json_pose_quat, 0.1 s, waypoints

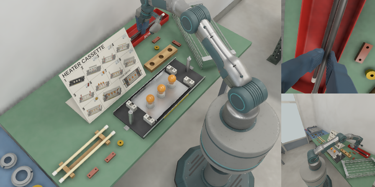R 789 -140 45, 14 6 -99, -99 -3 -14, 12. Base. Camera -171 858 1347, 41 -41 -82, -72 -69 -2
{"arm": {"position": [0.789, -0.140, 0.045], "rotation": [0.072, -0.716, 0.693, -0.027], "gripper": 0.012}, "base": [0.000, 0.000, 0.000]}

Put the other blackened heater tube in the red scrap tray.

{"arm": {"position": [0.789, -0.140, 0.037], "rotation": [0.072, -0.716, 0.693, -0.029], "gripper": 0.008}}
